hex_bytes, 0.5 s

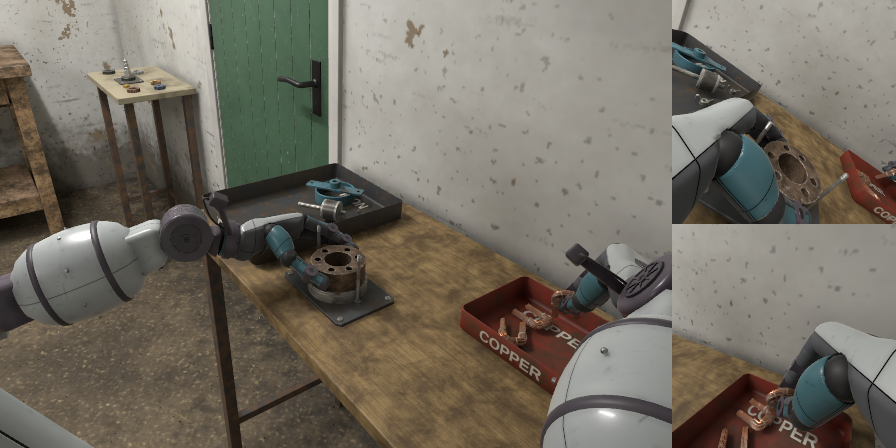R 348 457 613, -24 83 51, 66 -24 71, 0, tips 20 49 152, 25 64 154, 9 56 78. L -3 483 748, 82 41 -39, -44 2 -90, 86, tips 25 -5 154, 31 -112 155, 8 -112 154. Camera 532, 0 48 88, 100 -1 0

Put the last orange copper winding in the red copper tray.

6786DE8F97F17D37B8FFF7DF7D58127FA83981380080080080080080080080080066A800800800800800800800800800
